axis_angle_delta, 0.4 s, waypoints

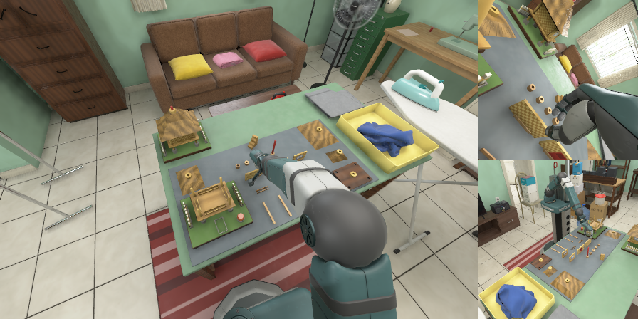R 194 654 108, 26 10 -96, -11 99 7, 22, tips 15 28 124, 21 65 125, 5 65 125. Base. Head 72 54. Camera -38 242 803, 19 55 -81, 95 -32 0

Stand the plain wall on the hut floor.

position: -1.4 0.5 -2.1; rotation: -0.16 0.96 -0.21 1.5; gripper: 2.3; thumb: 0.0 0.0 0.0; index: 0.0 0.0 0.0; middle: 0.0 0.0 0.0
